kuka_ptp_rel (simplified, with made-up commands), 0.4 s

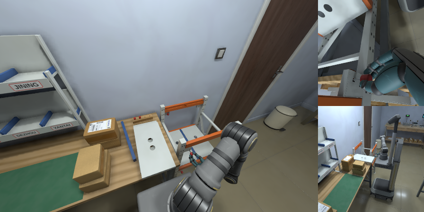R joints 67 51 -16 125 69 79 33, 272 -192 18, 95 27 14, -2 50 -87, 12, tips 13 27 104, 18 51 105, 3 51 105. Torso joints 527. Base. Camera 20 130 711, 74 -25 -63, -33 -94 0

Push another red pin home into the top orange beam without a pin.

PTP_REL {A1 -0.11, A2 0.03, A3 0.30, A4 -0.01, A5 0.43, A6 -0.03, A7 0.29}
GRIP(0.0)
